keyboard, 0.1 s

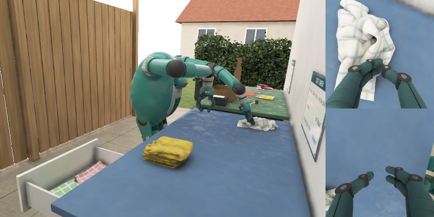R 283 354 1341, 0 100 0, -92 0 40, 26, tips 0 -22 146, 12 21 147, -12 21 147. L 594 432 1351, 43 90 -10, -12 -5 -99, 0, tips 0 1 145, 12 -2 146, -12 -5 147. Base. Camera 1290, 1 26 97, 100 -4 0

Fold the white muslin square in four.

L> r2
